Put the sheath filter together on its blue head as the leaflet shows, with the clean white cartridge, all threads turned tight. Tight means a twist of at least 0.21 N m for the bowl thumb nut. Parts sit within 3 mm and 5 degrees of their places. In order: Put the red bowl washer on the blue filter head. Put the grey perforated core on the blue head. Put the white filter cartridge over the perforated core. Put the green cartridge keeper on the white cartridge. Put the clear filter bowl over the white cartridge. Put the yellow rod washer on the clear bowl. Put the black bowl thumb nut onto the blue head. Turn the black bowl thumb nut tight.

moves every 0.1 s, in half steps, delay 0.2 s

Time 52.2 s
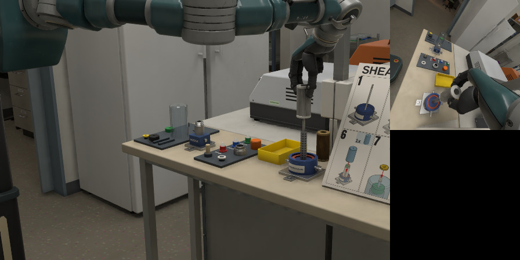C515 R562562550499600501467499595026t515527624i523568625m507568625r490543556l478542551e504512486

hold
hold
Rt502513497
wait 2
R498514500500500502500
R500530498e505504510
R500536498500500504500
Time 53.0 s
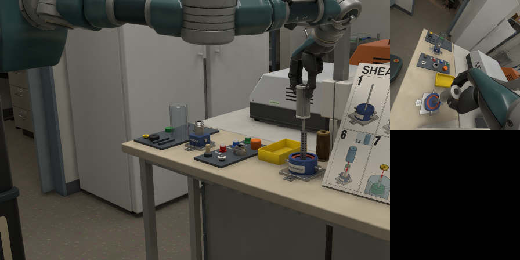C515 R562562550499600501467499595026t516527624i523568625m507568625r490543556l478542551e504512486

R498530498
R496526500
R496518500
hold
hold
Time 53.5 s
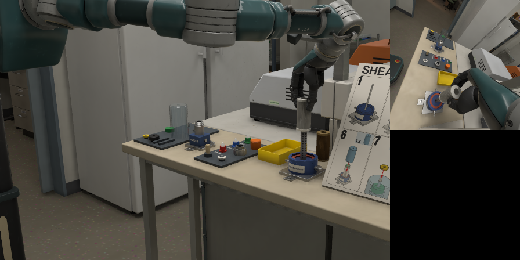C515 R562570550497600500468499595026t516527624i523568625m507568625r490543556l478542551e505514488

R496498500
hold
R496500500
R496514500
R496530500
R496546502
R496554502
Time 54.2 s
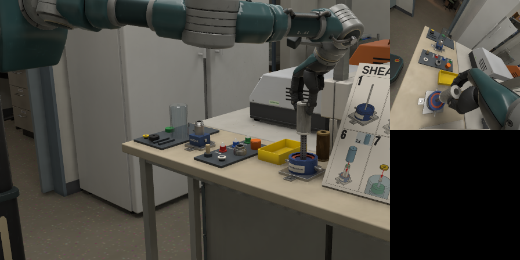C515 R562572550497600500467499595026t516527624i523568625m507568625r490543556l478542551e505515488

R496554500
R496546500t500513496
R496532500
R496520502
R496508500
